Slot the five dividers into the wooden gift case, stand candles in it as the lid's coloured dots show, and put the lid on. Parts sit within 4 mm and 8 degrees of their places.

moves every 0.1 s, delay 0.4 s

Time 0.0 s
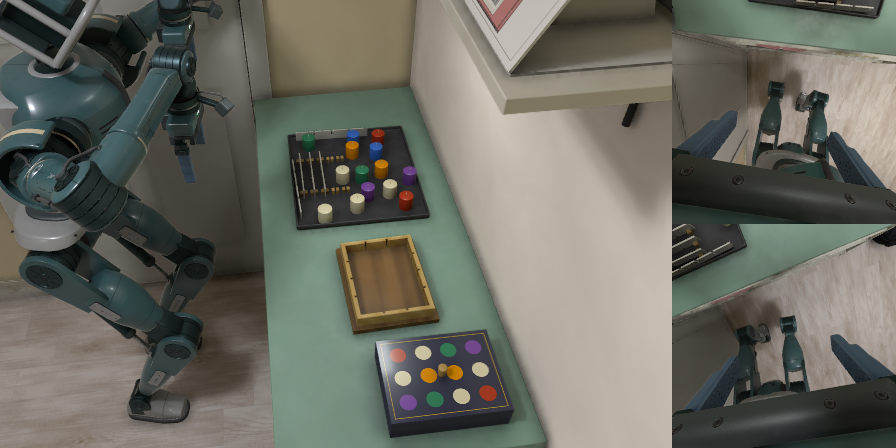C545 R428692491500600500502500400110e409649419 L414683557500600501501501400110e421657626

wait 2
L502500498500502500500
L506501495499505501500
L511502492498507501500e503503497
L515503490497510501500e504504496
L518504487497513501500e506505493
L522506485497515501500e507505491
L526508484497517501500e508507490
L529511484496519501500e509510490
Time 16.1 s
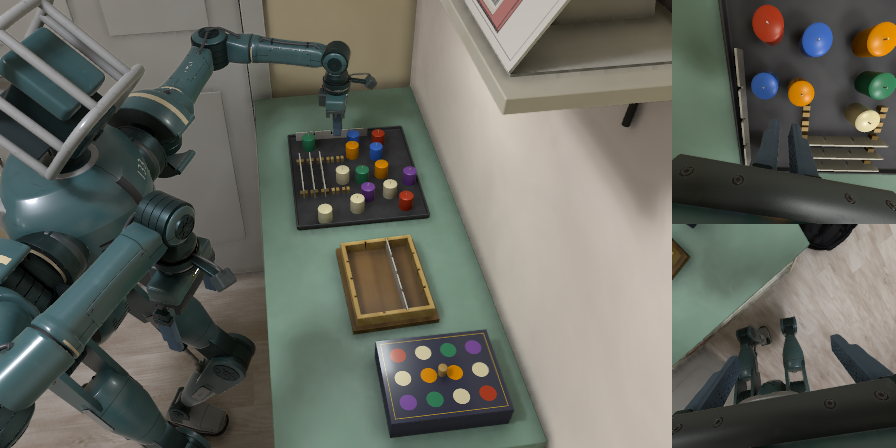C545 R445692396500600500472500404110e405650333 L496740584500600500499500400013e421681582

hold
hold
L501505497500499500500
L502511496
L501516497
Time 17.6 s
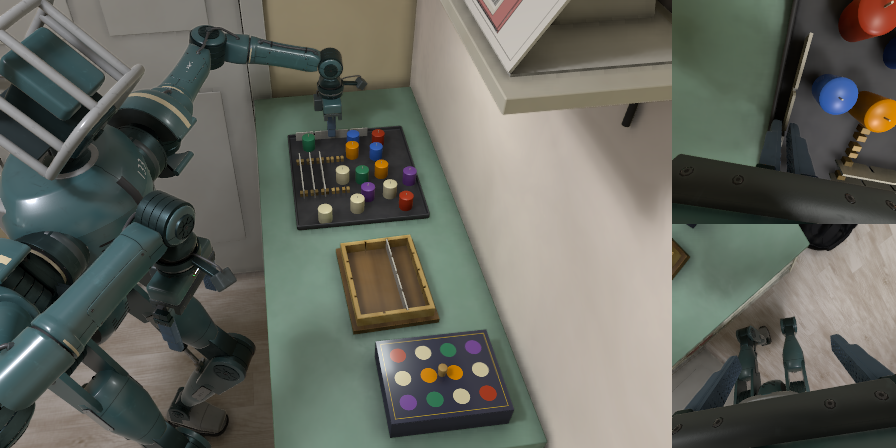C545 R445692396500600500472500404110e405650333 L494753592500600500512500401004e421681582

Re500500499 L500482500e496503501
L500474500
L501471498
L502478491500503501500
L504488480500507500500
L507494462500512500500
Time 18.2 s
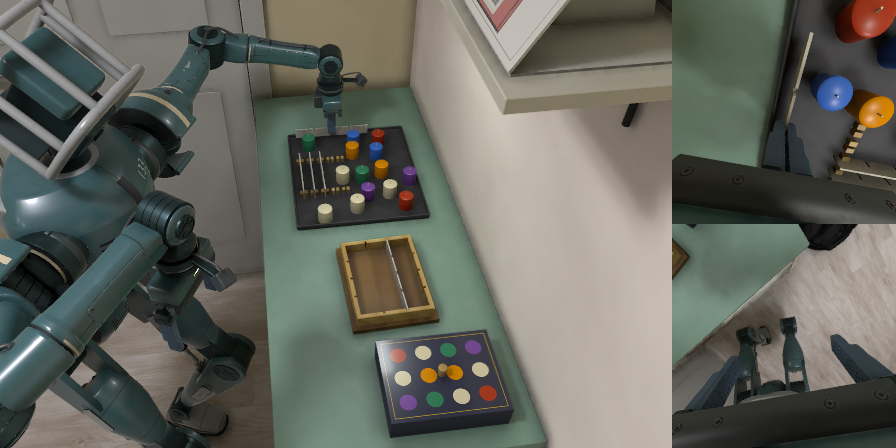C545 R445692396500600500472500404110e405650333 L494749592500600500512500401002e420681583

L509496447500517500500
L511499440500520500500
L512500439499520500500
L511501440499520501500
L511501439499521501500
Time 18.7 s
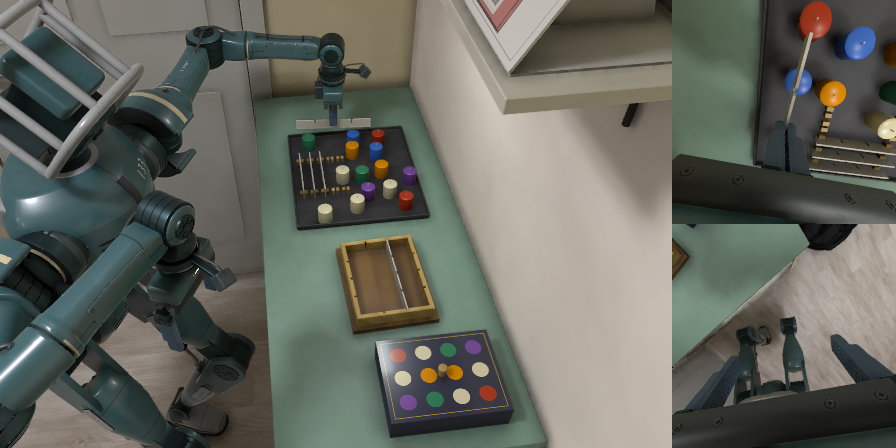C545 R445692396500600500472500404110e405650333 L496739580500600501498501400002e422681582

L511500440499520500500
L510500439499520500500
L510500439500520500500
L511501439500520500500e540503477
L511501440499520500500e539501473
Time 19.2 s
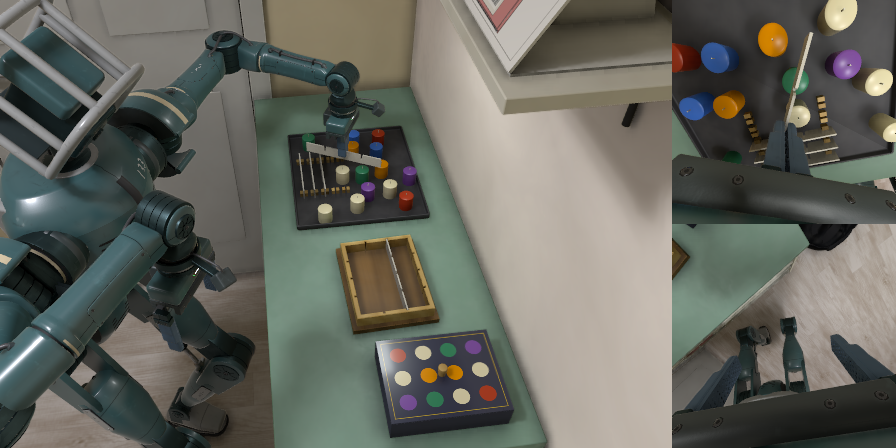C545 R445692396500600500472500404110e405649333 L502738550500600501463500407002e434683579

L511500440499520500500e538503469
L510500439500520500500e538502465
L510500440500520500500
L511500439499520500500
L511501439499520500500
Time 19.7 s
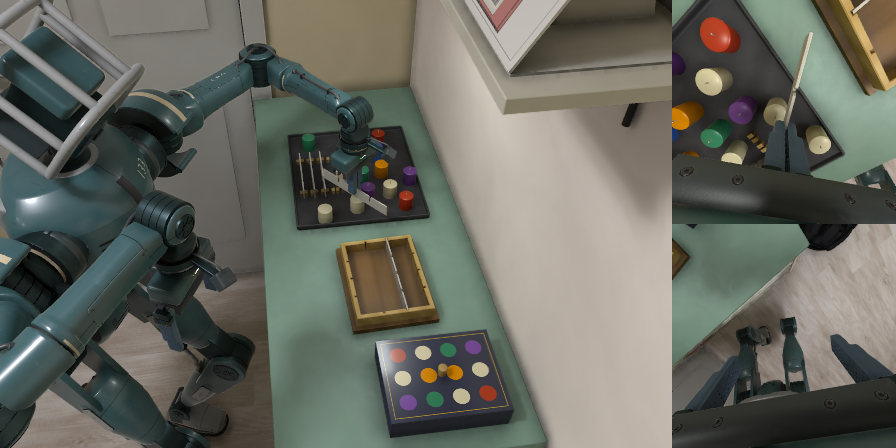C545 R445692396500600500472500404110e405650333 L509739516500600500430500428002e455685568

L510503440500520499500
L509505443500519499500
L507508457499514500500
L505509474499508500500
L502506490500504499500
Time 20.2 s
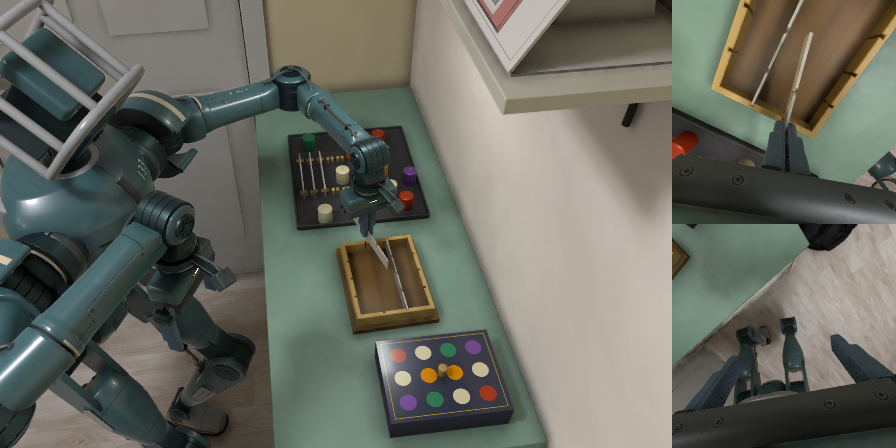C545 R445692396500600500472500404110e405650333 L516739479499600501407499464002e478687540

L500502497
hold
hold
hold
hold
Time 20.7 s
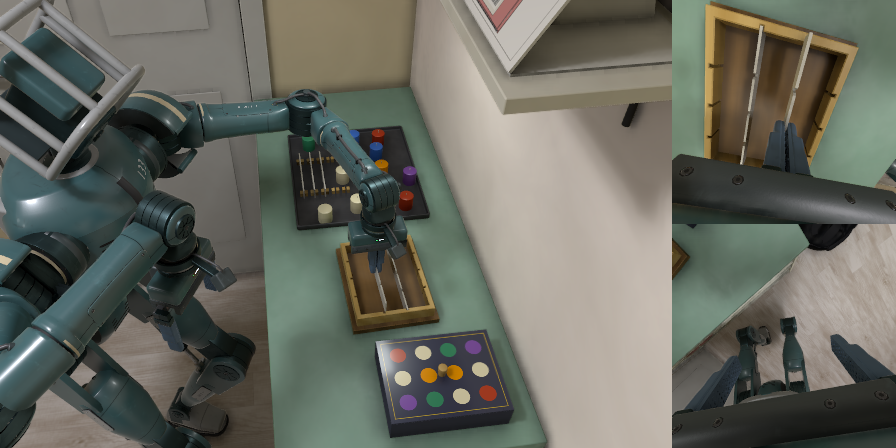C545 R445692396500600500472500404110e405650333 L519742463500600501401500483002e483689528

L501500501
hold
L500500501
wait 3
L500501500
L499502500
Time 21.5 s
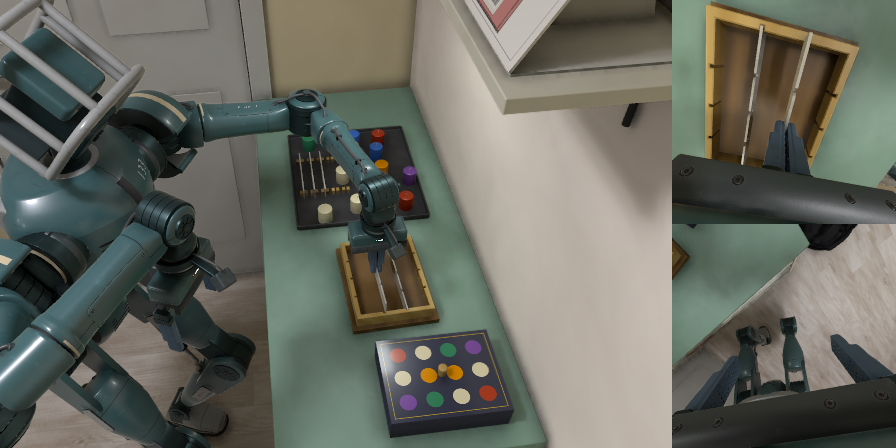C545 R445692396500600500472500404110e405650333 L519742463500600501402500483002e483689528

L499503500
L499503500
L500504500
L500504500
L500503500500499501500
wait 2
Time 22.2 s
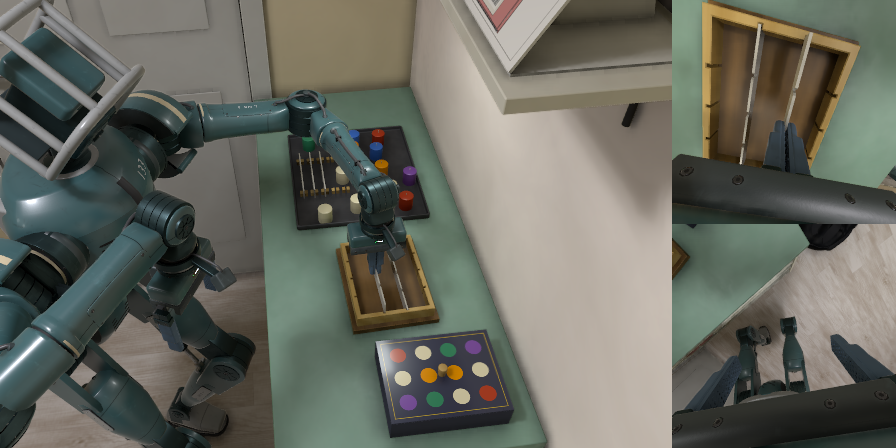C545 R445692396500600500472500404110e405650333 L519743463500600500402500483002e482690528

L501506500
L500511500500500499500
L500513500e500503499
L500512500e500502499
L500509500e500503499
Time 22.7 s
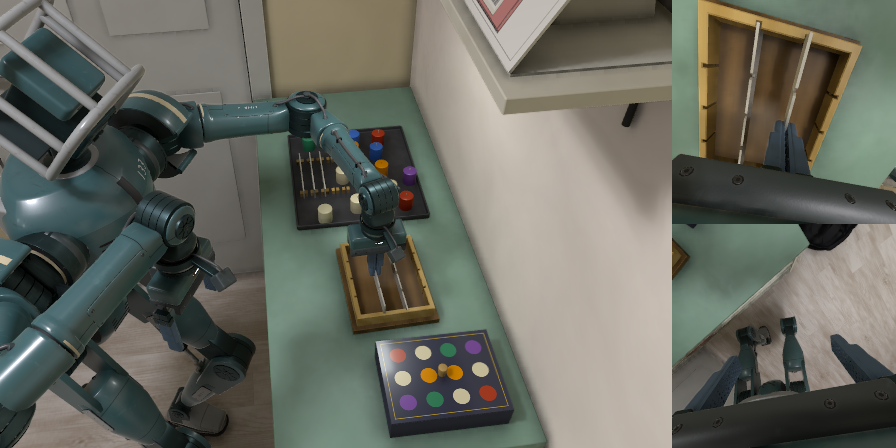C545 R445692396500600500472500404110e405650333 L519745463499600500402499482002e482691528

L500506500e500501500
L500505500e500501500
L500506500500500500511
L500505500
L501499500
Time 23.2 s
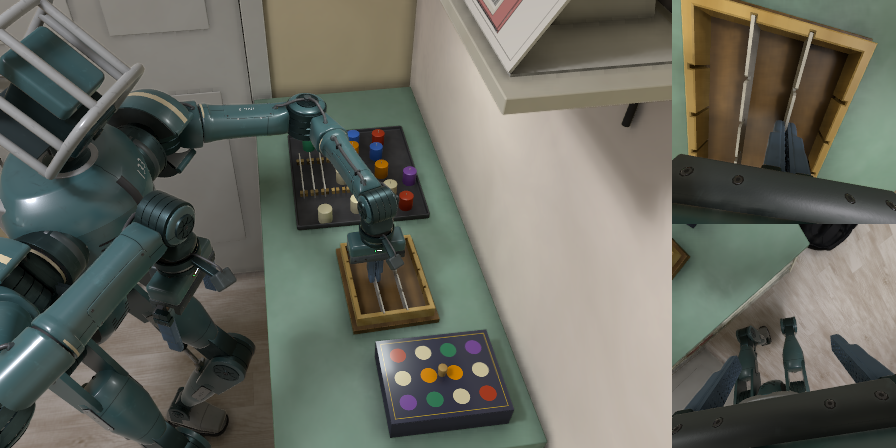C545 R445692396500600500472500404110e405650333 L519750463500600500402500482002e482692528

L500486500
L499478502
L497477509
L494481519
L489486537
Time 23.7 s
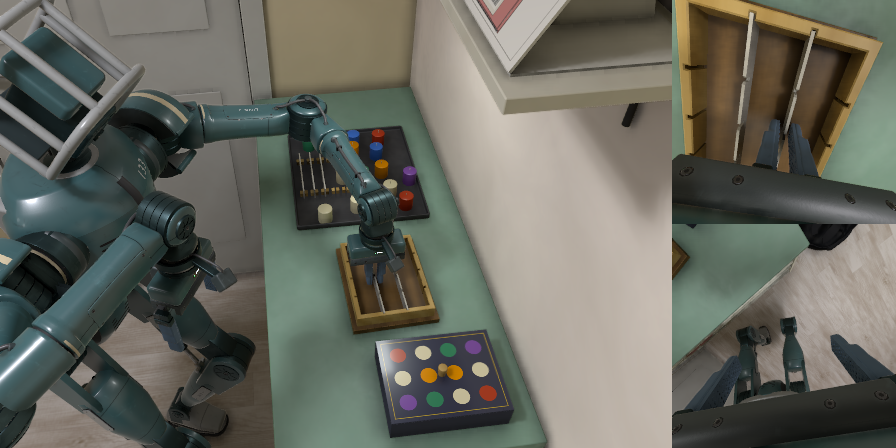C545 R445692396500600500472500404110e405650333 L519751463500600500402500482013e482692528

L484492554500501501500
L481497562
L480499562500501500500e465495553
L481500561500501500500e461493549
L481500562
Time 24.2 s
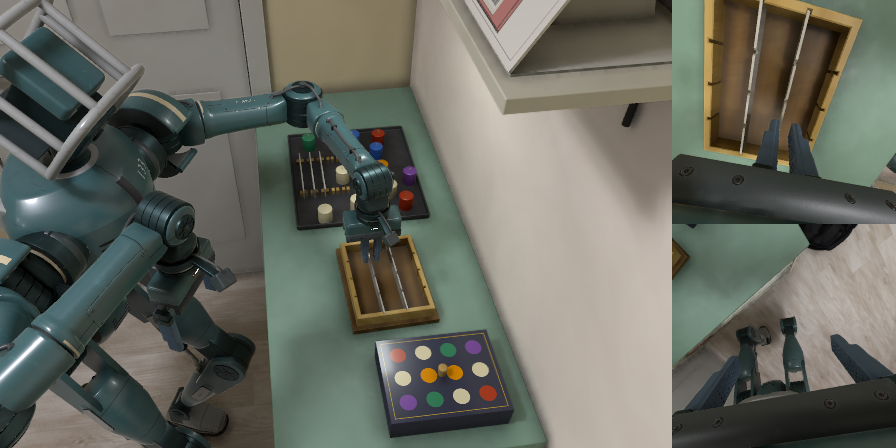C545 R445692396500600500472500404110e405650333 L515740475501600500402501483013e476688544

L480501562501501501500
L481500562
L481500561500501500500
L480500562500501500500
L480501563501501501500
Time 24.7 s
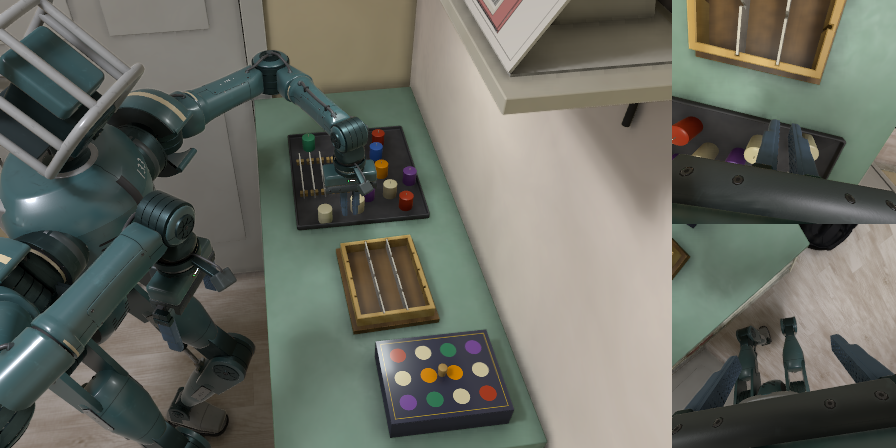C545 R445692396500600500472500404110e405649333 L503740510500600500401500484013e453685570

L482503559501501501500
L487505543
L492506526e481500505
L496504513
hold
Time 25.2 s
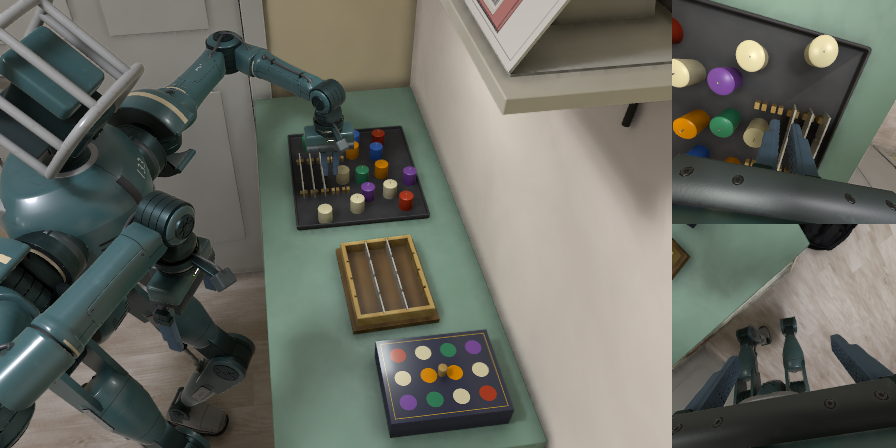C545 R445692396500600500472500404110e405649333 L492740543500600500401500486013e425681582

L500501500
hold
L500501499
L500505496
L500510494
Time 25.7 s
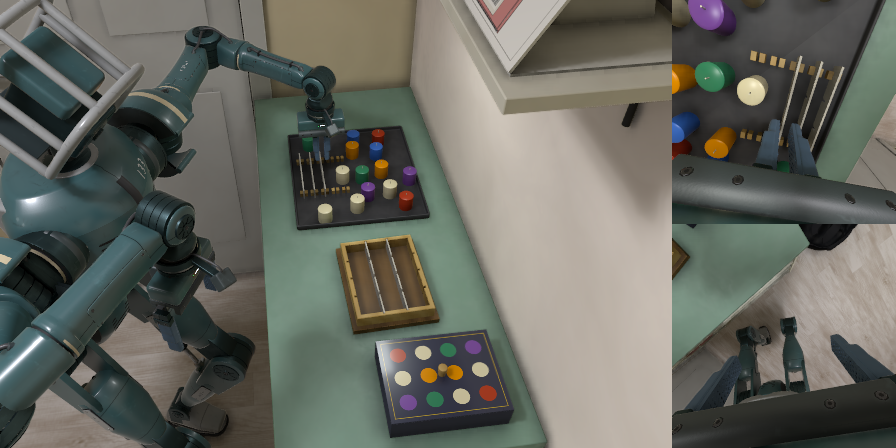C545 R445692396500600500472500404110e405650333 L488742554500600500401500487013e420681583

L500515495
L500518497
L500516499
L500513500
L500509500
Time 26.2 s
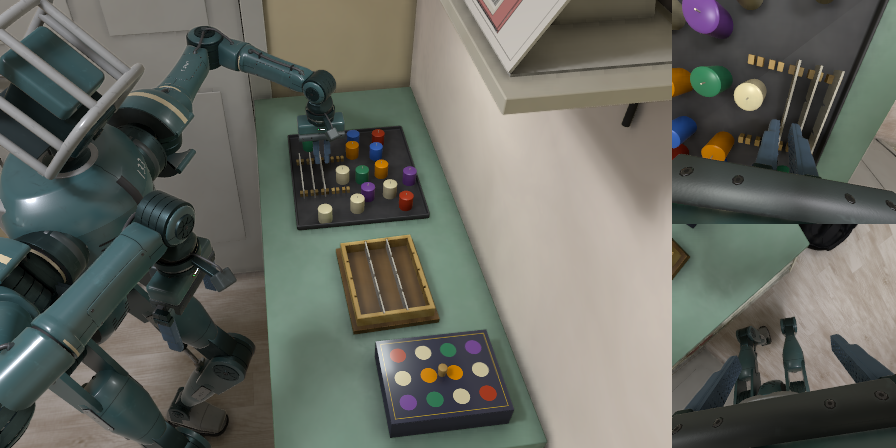C545 R445692396500600500472500404110e405649333 L488745552500600500401500486013e421681582

L500507500500500500487
hold
hold
hold
L500498500
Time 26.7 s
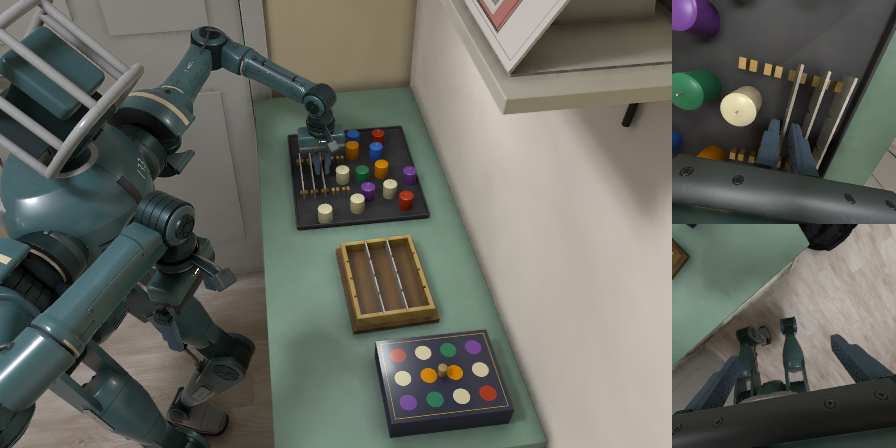C545 R445692396500600500472500404110e405649333 L488752551500600500401500486013e422681582

L500491500
L500482500
L500475500
L501471498500499500500
L503477491500496500500
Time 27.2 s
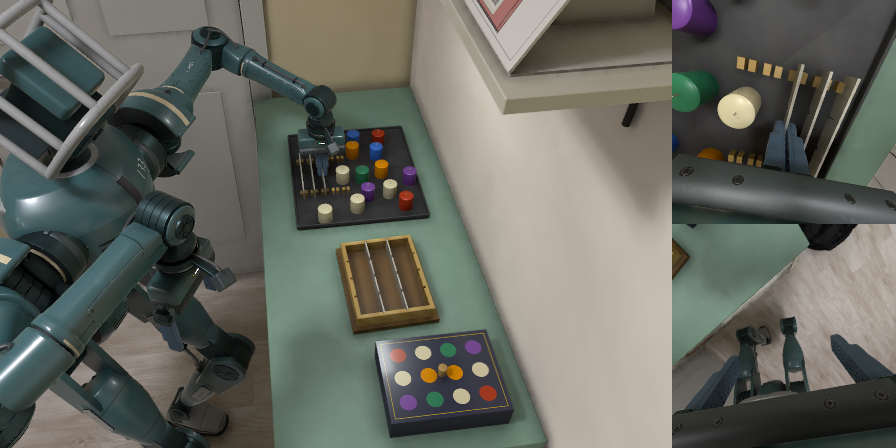C545 R445692396500600500472500404110e405649333 L488752551500600500401500486002e422681582

L507487481500491500500
L514494463500483500500
L519497448500476500500
L522499441500474500500
L522500440500473500500
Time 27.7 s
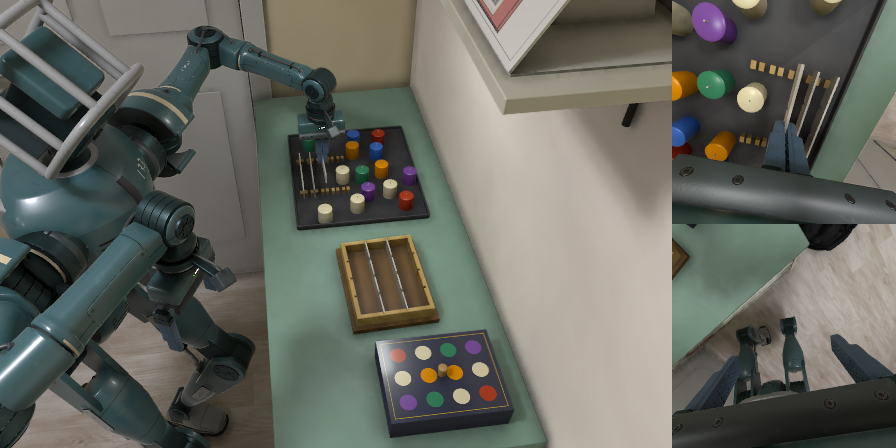C545 R445692396500600500472500404110e405649333 L489740549500600500402500482002e424681582

L521501441499472499500e550505471
L521501441499472499500e547503467
L522500442500473500500e546503461
L521500441500473500500e543505457
L521500441499473499500e537503456
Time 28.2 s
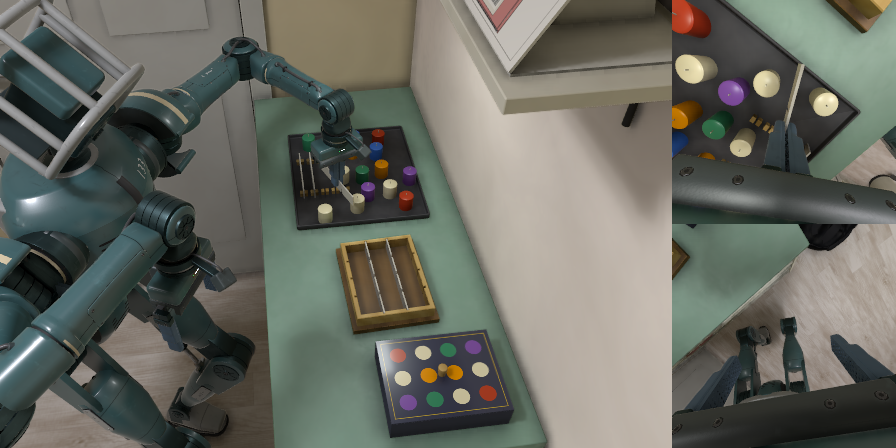C545 R445692396500600500472500404110e405649333 L501739520500600501420500440002e451685571

L521500441499472499500
L521500441500472500500
L521501441500473500500
L521503442499473499500
L520505445499474499500
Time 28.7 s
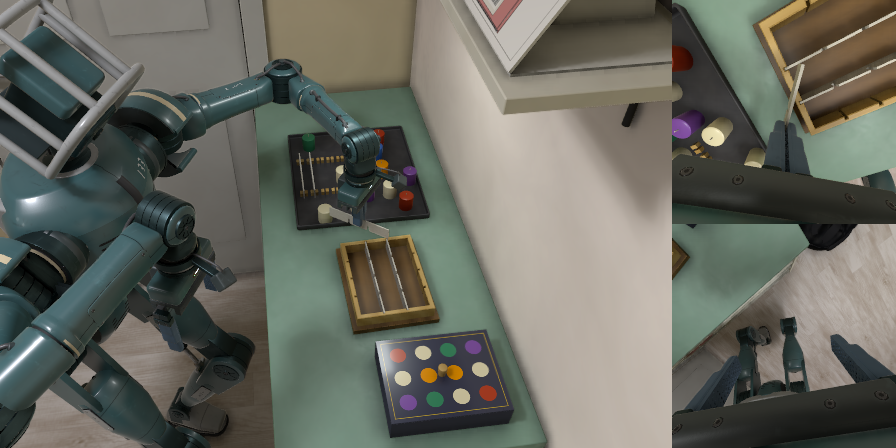C545 R445692396500600500472500404110e405649333 L513739487500600500461500408002e474687547

L516509458500480499500e508502456
L510510475500488499500e504500472
L505506489
L501502498499499500500
hold
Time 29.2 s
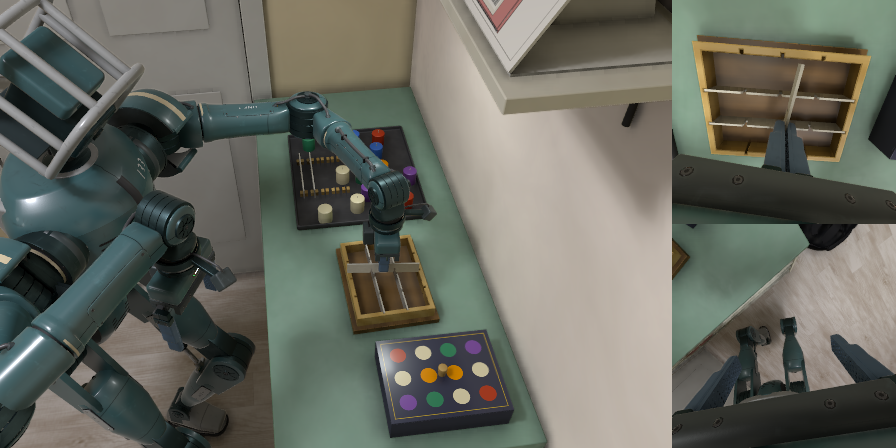C545 R445692396500600500472500404110e405649333 L525740456499600500510500400002e485688517

hold
hold
L500501500
L500503500
L500504500
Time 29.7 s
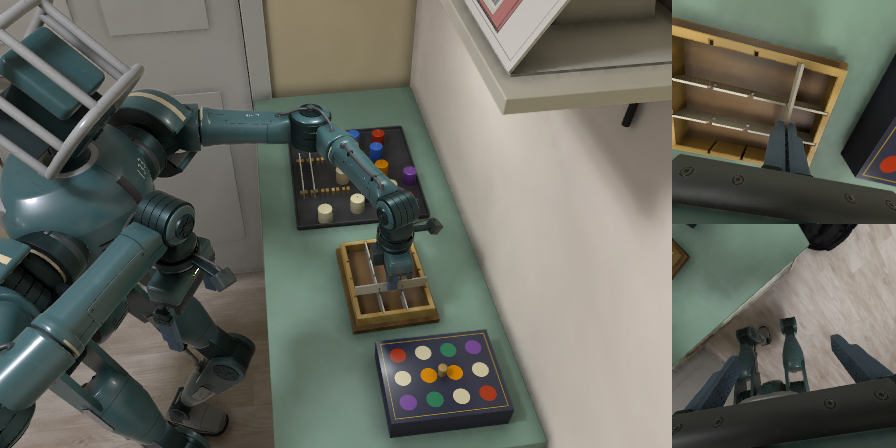C545 R445692396500600500472500404110e405650333 L527742452500600500517500402002e485689514

L500503500
L500503500
L500503500
hold
hold
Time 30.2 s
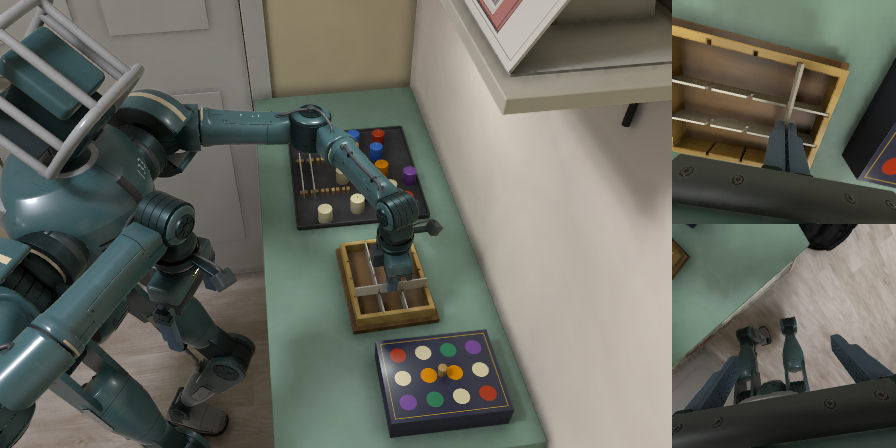C545 R445692396500600500472500404110e405650333 L527744452500600500517500402002e485689514

L500503500
L500507500
L500511500500499500500
L500513500
L500512501
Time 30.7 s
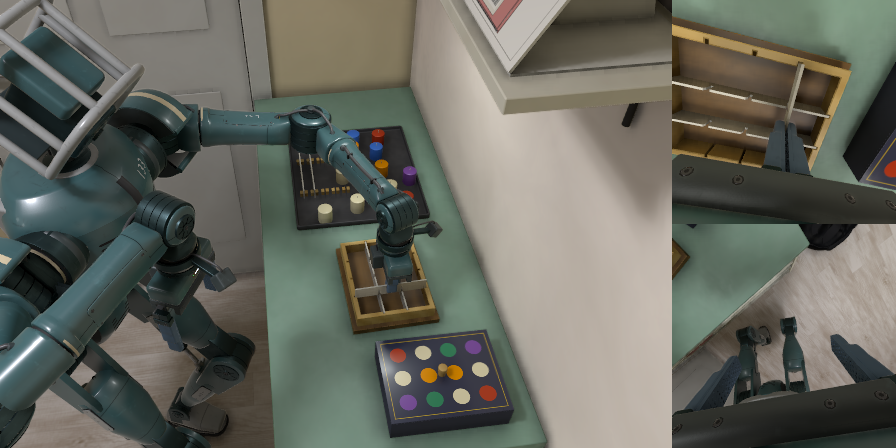C545 R445692396500600500472500404110e405650333 L527745452500600500517500402002e485690514

L500510501
L501508500
L500506500
L500506500
hold
